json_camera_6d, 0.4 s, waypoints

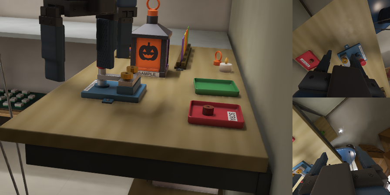R -93 -47 532, -5 95 31, -56 23 -80, 94. L -72 -104 797, -6 95 30, -65 -26 71, 60. Camera 280, 5 -95 -31
{"right": {"position": [-0.093, -0.047, 0.532], "rotation": [0.829, 0.209, -0.519, -0.557, 0.228, -0.799], "gripper": 0.094}, "left": {"position": [-0.072, -0.104, 0.797], "rotation": [-0.757, 0.155, -0.635, -0.651, -0.261, 0.712], "gripper": 0.060}}

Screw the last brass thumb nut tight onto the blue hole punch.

{"done": true}
